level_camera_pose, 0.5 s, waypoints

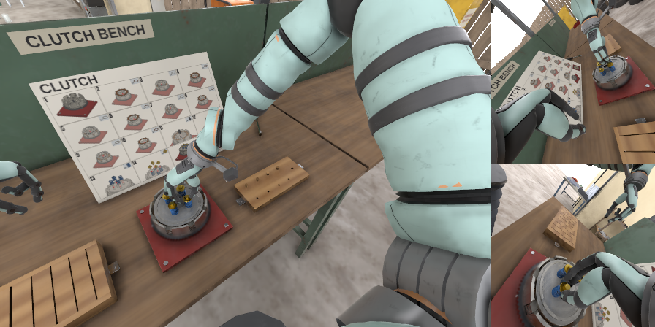R -125 425 301, -1 100 1, -96 -1 -29, 15, tips 11 24 104, 21 50 105, 6 54 106. L -364 329 210, 1 100 0, -39 1 -92, 5, tips 13 -27 105, 13 -52 106, 6 -37 62. Base. Head -29 41. Camera 551, 3 71 70, 100 -5 0
R469606325499600501404499471015t500500500i500500500m500500500 L409582303501600500461501408005t500500500i500500500m500500500 B500500500 E500500

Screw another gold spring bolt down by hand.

R469607325500600500481500402008t502499501i499494500m500489499
